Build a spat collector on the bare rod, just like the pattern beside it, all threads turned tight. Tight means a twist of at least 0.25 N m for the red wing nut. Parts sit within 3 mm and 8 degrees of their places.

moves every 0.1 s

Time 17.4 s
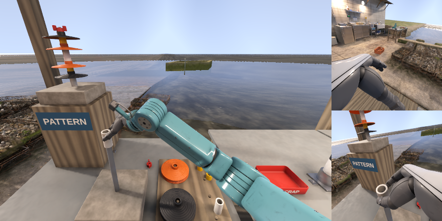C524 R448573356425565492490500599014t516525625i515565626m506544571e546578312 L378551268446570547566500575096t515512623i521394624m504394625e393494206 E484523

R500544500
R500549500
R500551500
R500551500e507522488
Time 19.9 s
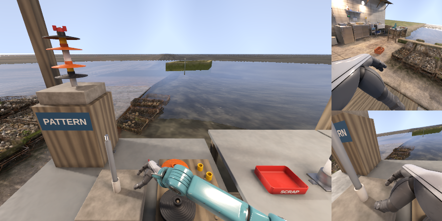C524 R474624354425566501502500600034t515513625i515580626m506544573e573606293 L378551269446570547566500575096t515512623i521394624m504394625e393494206 E484523

R550499486500512500500e540506478
R550499487500512499500
R550499487499512499500
R550500487499511499500
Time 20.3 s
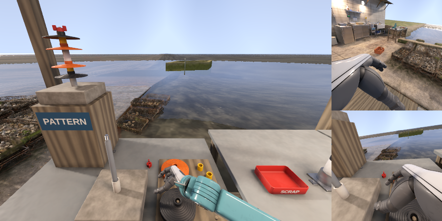C524 R496623349427567515520500598035t515512625i515581626m506544574e589608283 L378551268446570547566500575096t515512623i521394624m504394625e393494206 E484523

R549506487500510500500
R547512488500509500500
R540519490500506499500e531490474
R532523492500503499500e525489479
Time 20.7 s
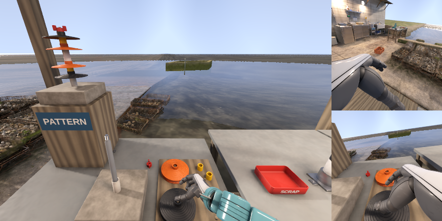C524 R516628344430567524532500595035t515512625i515581626m506544574e604605271 L378551269446570547566500575096t515512623i521394624m504394625e393494206 E484523

R522520495e517493484
R513514497e509497490
R506507499e504499496
Re501500499
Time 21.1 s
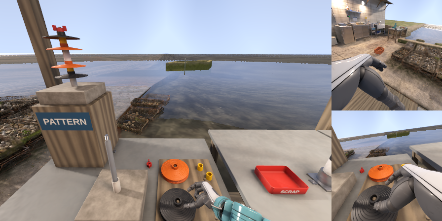C524 R522634342430567524533500595035t515512625i515581626m506544574e609603266 L378551268446570547566500575096t515512623i521394624m504394625e393494206 E484523

hold
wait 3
R499500500
hold
hold
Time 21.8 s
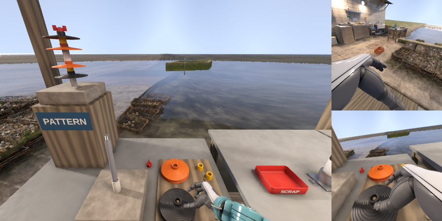C524 R522634342430567524533500594035t515512625i515581626m506544574e608603266 L378551268446570547566500575096t515512623i521394624m504394625e394494206 E484523

hold
R495505502
R490510504
R485515505
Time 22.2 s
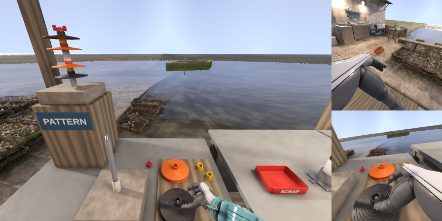C524 R519637343430567524533500594035t515512625i515581626m506544574e606605266 L378551268446570547566500575096t515512623i521394624m504394625e394494206 E484523

R482518506500500501500
R484516505
R489512504
R494506502
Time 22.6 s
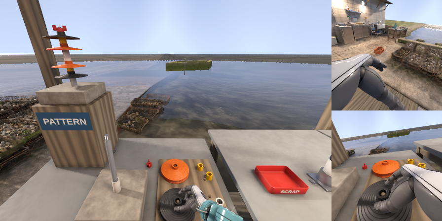C524 R513643345429567524533501594035t515512625i515581626m506544574e599611267 L378551268446570547566500575096t515512623i521394624m504394625e394494206 E484523

hold
R500500500
hold
Rt500503500i500497500
Rt500509500i500492500
Rt500512500i500488500
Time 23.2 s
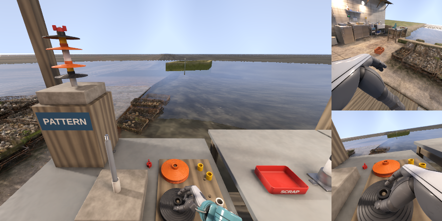C524 R513643345429567524533500594027t515517625i515576626m506544574e598611267 L378551268446570547566500575096t515512623i521394624m504394625e393494206 E484523

Rt500512499i500487499
Rt500512499
Rt500499500i500497500
Rt500502499i500496499m500500499
Rt500504499i501494499m500500497
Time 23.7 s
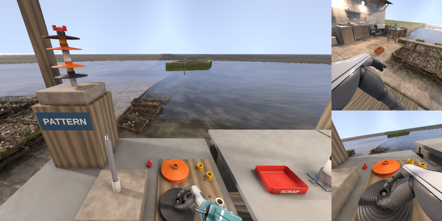C524 R513643345429567524533500594018t515523625i515568626m506544574e598611267 L378551268446570547566500575096t515512623i521394624m504394625e393494206 E484523

R500499500t500507499i500493499
R500493500m500500497
R500485500501500500500m500500497e504494506
R500471500m500500497e507490511
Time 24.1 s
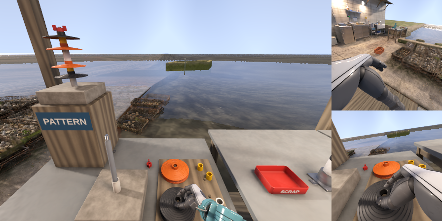C524 R513640345430567525533500594016t515524625i515568626m507544570e599610268 L378551268446570547566500575096t515512623i521394624m504394625e394494206 E484523

R499458500m500500497e507488515
R497450501500499500500e504486519
R493447502500498500500e500486523
R487447503500496500500e494486528
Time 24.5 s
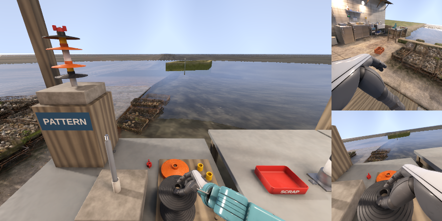C524 R512620346429566524532500595016t515524625i515568626m507544567e600605276 L378551268446570547566500575096t515512623i521394624m504394625e393494206 E484523

R481448503499493500500
R476450504500492500500
R473452506500491500500
R471454506500490500500
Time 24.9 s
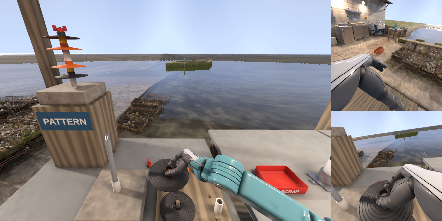C524 R502598347427567516521500598016t515524625i515568626m507544567e593599290 L378551268446570547566500575096t515512623i521394624m504394625e393494206 E484523

R470453506500489500500
R470453506500490500500e471476533
R470453507500490500500
R470454507501490501500
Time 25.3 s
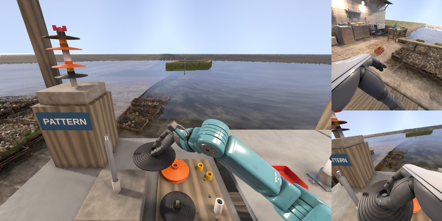C524 R489578349426567504506500600016t515524625i515568626m507544567e580589304 L378551268446570547566500575096t515512623i521394624m504394625e394494206 E484523

R469455506501490501500
R464459507500491500500
R458467508500493500500
R452480508500495500500
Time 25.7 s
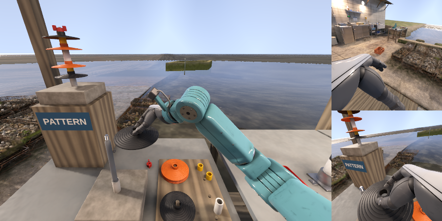C524 R473561352426567494492500600016t515524625i515568626m507544567e564578313 L378551268446570547566500576096t515512623i521394624m504394625e394494206 E484523

R448492509
R449500509501500501500
R455505507
R470509505
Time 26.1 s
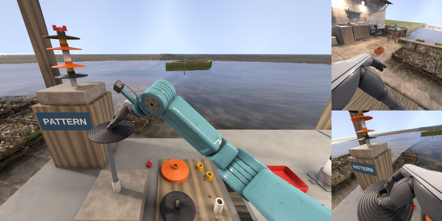C524 R452560355426567492489500599016t515524625i515568626m507544567e546572314 L378551268446570547566500576096t515512623i521394624m504394625e394494206 E484523

R485511503
R495508502
Re502499501
hold
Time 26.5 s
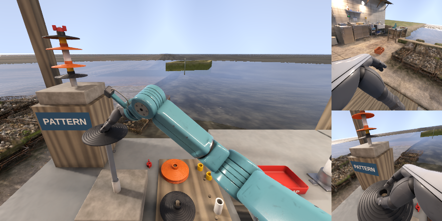C524 R448562356426567493490499599016t515524625i515568626m507544567e543573314 L378551268446570547566500575096t515512623i521394624m504394625e394494206 E484523

R501500500
R501502500
R500506500
R499510500
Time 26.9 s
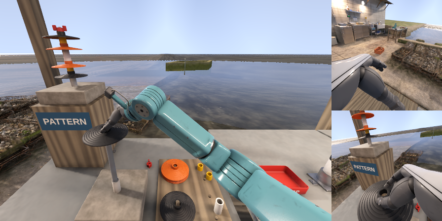C524 R448563356426567493490499600016t515524625i515568626m507544567e544573314 L378551268446570547566500575096t515512623i521394624m504394625e393494206 E484523

R499515500
R500519500
R500521500
R500521500
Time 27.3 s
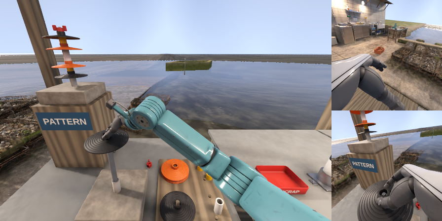C524 R448571356426567493490499600016t515524625i515568626m507544567e545578312 L378551268446570547566500575096t515512623i521394624m504394625e393494206 E484523

R500525500
R500531500
R500540500
R500547500
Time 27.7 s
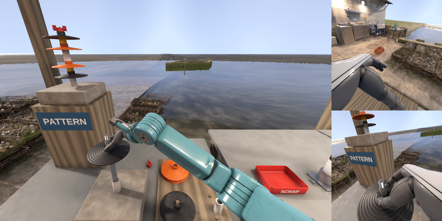C524 R448584356426567493490499600016t515523625i515567626m507544567e547586309 L378551268446570547566500575096t515512623i521394624m504394625e393494206 E484523

R500550501e508521489
R500550501
R500549500
R500548500
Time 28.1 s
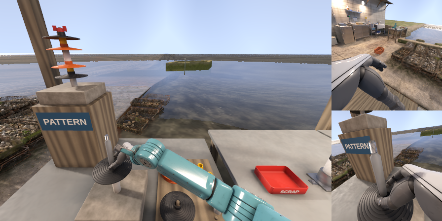C524 R448606356426567493490499600017t515523625i515567626m507544567e549595304 L378551269446570547566500575096t515512623i521394624m504394625e393494206 E484523

R500540500
R500531500
R500521500
R500513500
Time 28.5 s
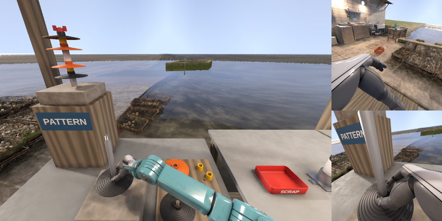C524 R448620356426567493490499600017t515523625i515567626m507544567e549601300 L378551269446570547566500575096t515512623i521394624m504394625e393494206 E484523

R499506500
hold
hold
R501500500t500504499i501496499m500500499
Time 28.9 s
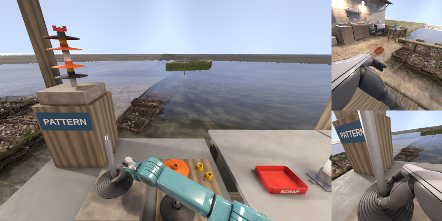C524 R448621356426567493490499600017t515523625i515567626m507544567e549601299 L378551269446570547566500575096t515512623i521394624m504394625e393494206 E484523

R502499501t500502500i500499500
R507497501t500499500i500501500m500500501
R513494502t500499500i500501500m500500501
R526491504500501500500t500498500i500502500e524498505
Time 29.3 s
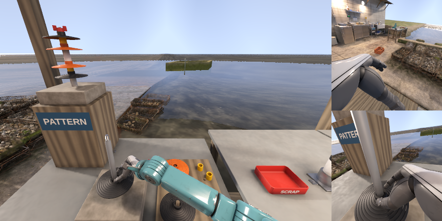C524 R452620357426567493490499600018t515522625i515568626m507544567e552601300 L378551269446570547566500575096t515512623i521394624m504394625e394494206 E484523

R538490507500503500500t500497500i500504500e534498503
R546493510500506501500t500493500i500509500m500500502e537501498
R550499513500510501500t500491499i500511499m500500505e536504493
R551504515500512501500t500494499m500500505
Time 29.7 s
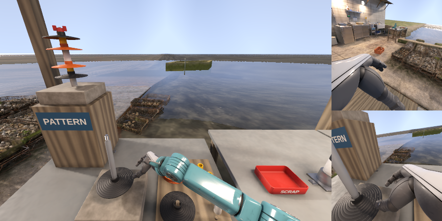C524 R472618362425566502502499600031t515515625i515578625m507543571e567602299 L378551269446570547566500575096t515512623i521394624m504394625e393494206 E484523

R550506516500512501500i500504500m500500504
R550507516500513501500
R551507516500513501500
R551507517500513501500
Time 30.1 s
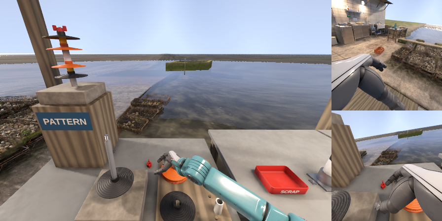C524 R494620369425565516521499598033t515513624i515581626m507543574e580604293 L378551268446570547566500575096t515512623i521394624m504394625e393494206 E484523

R550507517500513501500e525499488
R549507516500513501500e523498489
R550507516500513501500m500500501e521499488
R550507516500513501500e518500488
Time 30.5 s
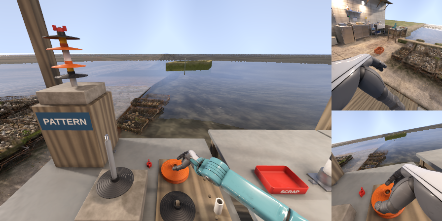C524 R516623377429563530539500592033t515513624i515581626m507543574e590604288 L378551268446570547566500575096t515512623i521394624m504394625e393494206 E484523

R550507517501513501500e516499489
R550507517501513501500e514498490
R549508516500513501500e512498491
R548511516500512501500e510499492
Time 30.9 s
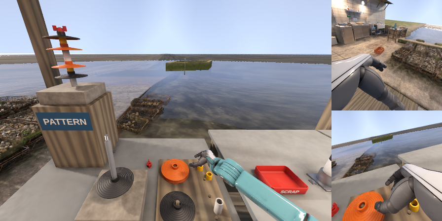C524 R538627384435562544556500583034t515513624i515581626m507543574e596603283 L378551269446570547566500575096t515512623i521394624m504394625e393494206 E484523

R547516516500510501500e508499493
R541522514500507500500e506500495
R534526511500504500500e503501497
R523522508e501501499
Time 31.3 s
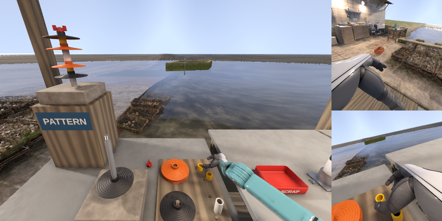C524 R554636390438561549563501578034t515513624i515581626m507543574e599602281 L378551268446570547566500575096t515512623i521394624m504394625e393494206 E484523

R514514505
R506507502
hold
hold
hold
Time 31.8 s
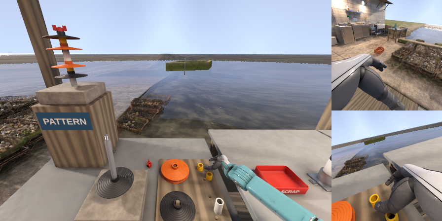C524 R557639391438562549563500578034t515513624i515581626m507543574e599602281 L378551268446570547566500575096t515512623i521394624m504394625e394494206 E484523

R495504503
R491510506
R487515509
R486518511501501500500
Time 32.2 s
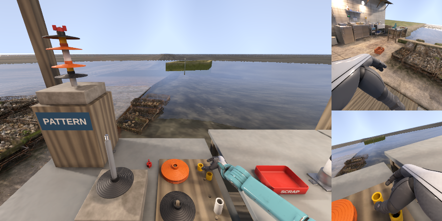C524 R554642393438562549563501578034t515513624i515581626m507543574e594604283 L378551268446570547566500575096t515512623i521394624m504394625e394494206 E484523

R487516511
R490512508
R495506504
R498502501
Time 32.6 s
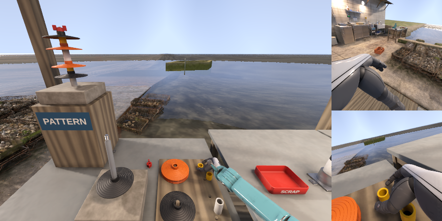C524 R549648397439561550563500577034t515513624i515581626m507543574e587607286 L378551268446570547566500575096t515512623i521394624m504394625e394494206 E484523

hold
hold
Rt500503501i500497500
Rt500509501i500492500
Rt500512500i500487499
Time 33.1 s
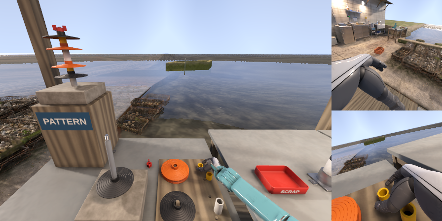C524 R549647397439561550563500577029t515516625i515577626m507543574e587607286 L378551268446570547566500575096t515512623i521394624m504394625e394494206 E484523

Rt500512500i500487500
Rt500511500i500494500
Rt500504500i500495500
Rt501501499i501496499m499500499
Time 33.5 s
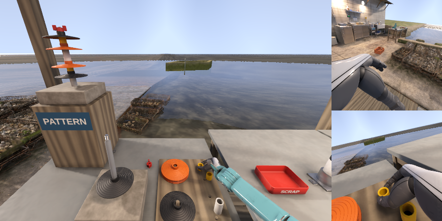C524 R549647397439561550563500577014t515527625i515568626m507543574e587607286 L378551268446570547566500575096t515512623i521394624m504394625e394494206 E484523

Rt500500499m500500498
R500499500m500500497
R500493500t500502499i500498499
R500485500
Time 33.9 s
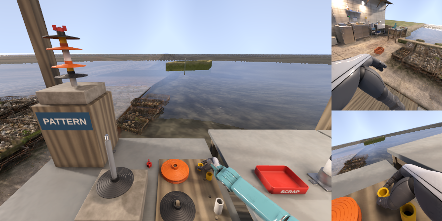C524 R549646397439561550564500577015t515525624i515566625m507544572e587607286 L378551268446570547566500575096t515512623i521394624m504394625e394494206 E484523

R500472500
R500459500e517485504
R496451499500498500500
R491448496500497500500
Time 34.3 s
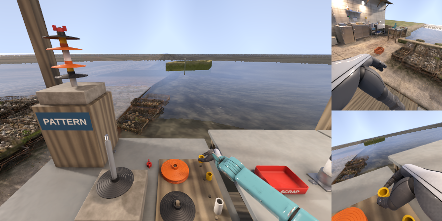C524 R549631397439561550563500578015t515525624i515566625m507543571e593602287 L378551269446570547566500575096t515512623i521394624m504394625e393494206 E484523

R482451493500494500500
R474454490500492500500
R467460487500490500500
R463464486500488500500e500486512
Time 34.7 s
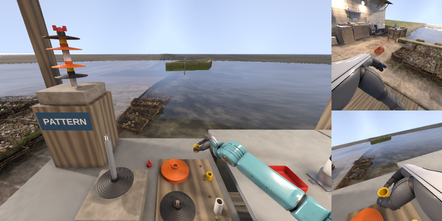C524 R538611392434561543554500584015t515525624i515566625m507543571e596596290 L378551269446570547566500575096t515512623i521394624m504394625e393494206 E484523

R462465486500487500500
R461465485500488500500
R460466485500488500500
R461466485500488500500
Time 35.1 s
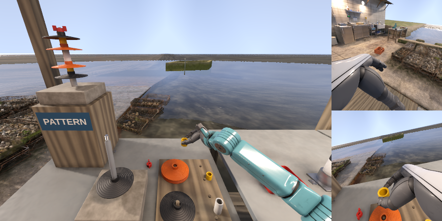C524 R521596386427561531538499592015t515525624i515566625m507543571e593591296 L378551269446570547566500575096t515512623i521394624m504394625e393494206 E484523

R461466485499487500500
R460466485499487500500
R460466486500488500500e481485518
R461466486500488500500e480484518
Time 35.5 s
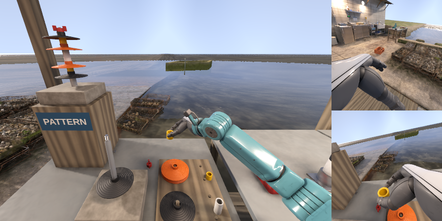C524 R503581379423562517521500598015t515525624i515566625m507543571e586586304 L378551269446570547566500575096t515512623i521394624m504394625e394494206 E484523

R461466485500488501500e477483517
R460466485500488501500
R460466485500488500500
R460468485500488500500
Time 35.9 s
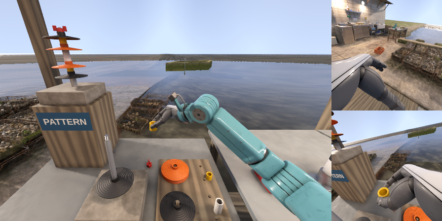C524 R486567372421561503503500600015t515525624i515566625m507543571e574578311 L378551269446570547566500576096t515512623i521394624m504394625e393494206 E484523

R457473484500490500500
R454479482500492500500
R451488481500495501500
R451497480500497501500
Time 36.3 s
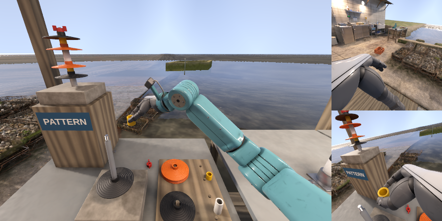C524 R467558364421561493491500600015t515525624i515566625m507543571e559572315 L378551269446570547566500575096t515512623i521394624m504394625e394494206 E484523

R453502481e468496500
R458504483
R472508488
R486510494
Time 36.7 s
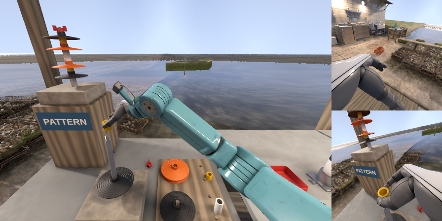C524 R449560357421561492490500599015t515525624i515566625m507543571e548571315 L378551269446570547566500575096t515512623i521394624m504394625e394494206 E484523

R496507498
hold
hold
hold
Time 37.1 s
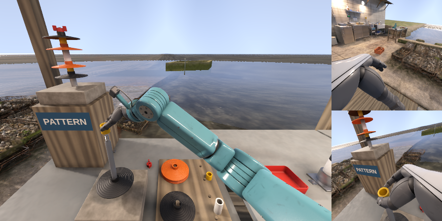C524 R448561356421561492490500599015t515525624i515566625m507543571e547573314 L378551269446570547566500575096t515512623i521394624m504394625e393494206 E484523

R500506500
R500512500
R500518500
R501521500
